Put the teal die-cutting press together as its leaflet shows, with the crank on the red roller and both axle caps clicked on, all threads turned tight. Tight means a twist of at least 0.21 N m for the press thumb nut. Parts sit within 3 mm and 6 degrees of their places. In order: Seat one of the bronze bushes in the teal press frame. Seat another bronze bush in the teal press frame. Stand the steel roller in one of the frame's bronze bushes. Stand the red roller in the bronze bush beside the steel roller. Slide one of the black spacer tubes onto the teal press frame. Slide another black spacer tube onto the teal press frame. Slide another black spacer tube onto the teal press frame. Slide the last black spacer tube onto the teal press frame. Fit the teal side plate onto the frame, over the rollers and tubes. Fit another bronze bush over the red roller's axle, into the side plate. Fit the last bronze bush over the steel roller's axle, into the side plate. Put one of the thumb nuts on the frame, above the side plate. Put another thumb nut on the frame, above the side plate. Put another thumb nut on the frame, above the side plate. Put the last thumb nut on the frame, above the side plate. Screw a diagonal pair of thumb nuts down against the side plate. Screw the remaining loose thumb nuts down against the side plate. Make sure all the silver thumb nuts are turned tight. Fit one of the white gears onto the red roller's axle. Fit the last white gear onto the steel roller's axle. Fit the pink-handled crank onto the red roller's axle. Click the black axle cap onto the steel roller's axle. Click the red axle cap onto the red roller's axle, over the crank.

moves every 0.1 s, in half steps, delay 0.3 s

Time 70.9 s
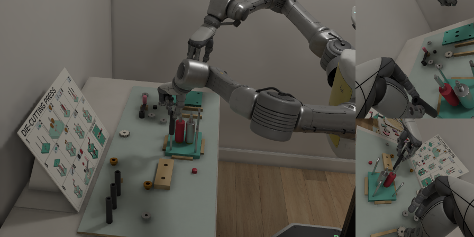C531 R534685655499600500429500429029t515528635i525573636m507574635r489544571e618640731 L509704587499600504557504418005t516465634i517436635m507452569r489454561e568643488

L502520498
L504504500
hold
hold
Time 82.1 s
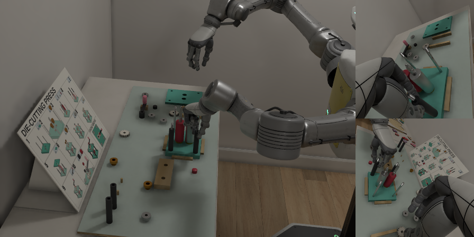C531 R534685655499600500429500429029t515528635i525573636m507574635r489544571e618640731 L530716586499600502557502418005t516465634i517436636m507451568r489453560e571648480

Lt500501500i500499500
hold
Lt500501500i500499499
Lt500501500
Lt499504500i499496500
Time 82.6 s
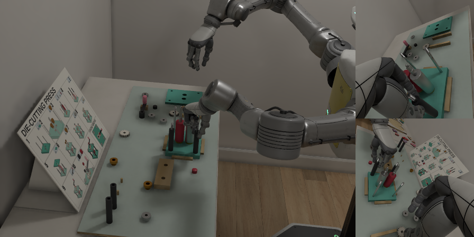C531 R534685655499600500429500429029t515528635i525573636m507574635r489544571e618640731 L530716586499600502557502418007t516466634i517434636m507451568r489453560e572648480

Lt499503500i499497500
Li500496500m500501505r500502505
Li500498500m500500505r500501506
Lm500501507r500501506
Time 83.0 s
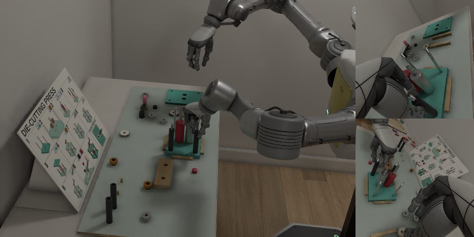C531 R534685655499600500429500429029t515528635i525573636m507574635r489544571e618640731 L530716586499600502557502418011t515468634i517432636m507451569r489453560e571648480

Lm500499504r500501505
L502496498m500500502r500502504
Lm500500502r500501503
L502482498m499500502r500501502
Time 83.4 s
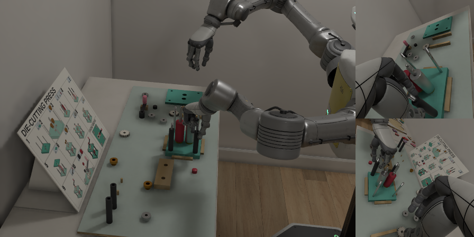C531 R534685655499600500429500429029t515528635i525573636m507574635r489544571e618640731 L530716586499600502557502418013t515469634i517429636m507452575r489455567e571648480

L502458498m499500502e508466501
L486450483m500500502
L464464455
L445484433t500503500i500497500m500500502
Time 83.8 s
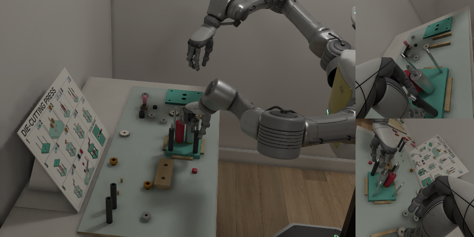C531 R534685655500600500429500429029t515528635i525573636m507574635r489544571e618640731 L530713585499600502557502418013t515469634i517429636m507452577r489457571e573644480

L436496422
L432502420m500501501
L434502422498500500500
L434502422
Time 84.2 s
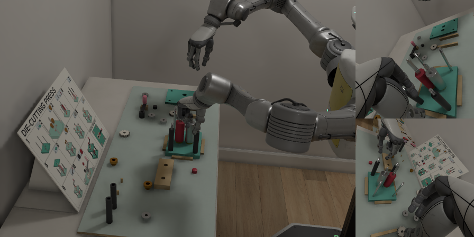C531 R534685655499600500429500429029t515528635i525573636m507574635r489544571e618640731 L521707575499600503557503418015t515471634i517428636m507452580r489457571e578641475

L434500422498500500500e498510498
L434502422e494514501
L434502422498500500500e488518505
L434502422e487522507
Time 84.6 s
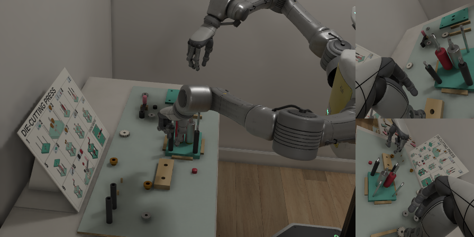C531 R534685655499600500429500429029t515528635i525573636m507574635r489544571e618640731 L506708559499600502557502418017t515472634i517426636m507453580r489457571e579643472

L434502422498500500500e481528512
L434500424e479528516
L434502422e472526525
L434502422
